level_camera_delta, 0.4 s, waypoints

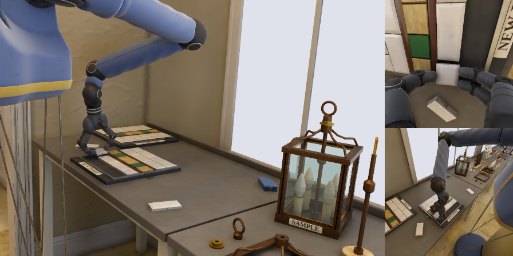R -372 515 1719, 7 98 19, -78 17 -60, 41, tips 0 -35 161, 15 28 159, -15 28 159. Base. Camera 553, 1 22 98, 100 -6 0

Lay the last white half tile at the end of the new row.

R500508499503500503486t500509497i500494498m500493497 B500500500
